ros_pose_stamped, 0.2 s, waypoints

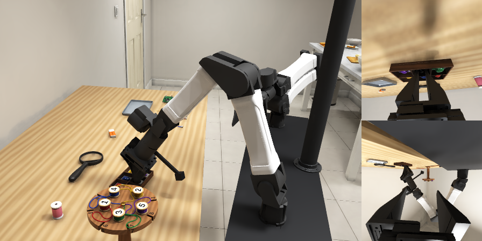R 183 -78 131, 43 86 -27, -88 47 10, 75. L 469 205 20, 55 -4 -83, 8 100 0, 16. Camera 121 993 609, 24 -88 -41, -96 -28 3
right_pose: {position: {x: 0.1827, y: -0.0780, z: 0.1306}, orientation: {x: -0.383, y: 0.699, z: 0.345, w: 0.497}}
right_gripper: {position: 0.0750}
left_pose: {position: {x: 0.4688, y: 0.2051, z: 0.0196}, orientation: {x: 0.036, y: 0.956, z: -0.011, w: 0.290}}
left_gripper: {position: 0.0161}

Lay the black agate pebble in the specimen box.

right_pose: {position: {x: 0.1828, y: -0.0781, z: 0.1306}, orientation: {x: -0.382, y: 0.699, z: 0.344, w: 0.497}}
left_pose: {position: {x: 0.4686, y: 0.2051, z: 0.0184}, orientation: {x: 0.038, y: 0.957, z: -0.011, w: 0.288}}
left_gripper: {position: 0.0251}
